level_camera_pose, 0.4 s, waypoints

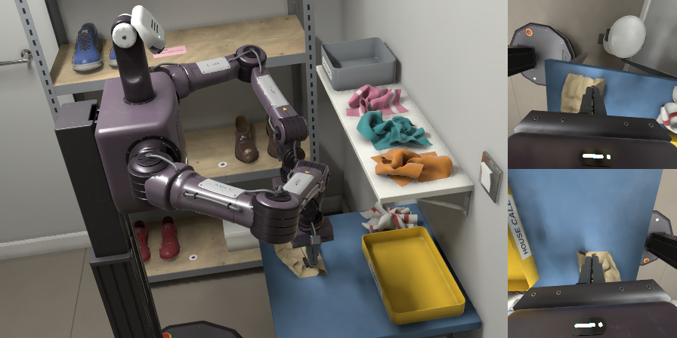R 57 1134 1187, 2 100 1, -98 2 -18, 2. L 18 1140 1408, 0 100 0, 98 0 18, 2. Base. Camera 1207, -5 57 82, 100 9 0
R514784547502600501402502482002 L505785602500600500598500518002 B500500500

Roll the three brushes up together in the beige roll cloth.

R511787546500600500402500482000 L501789601500600500598501519000
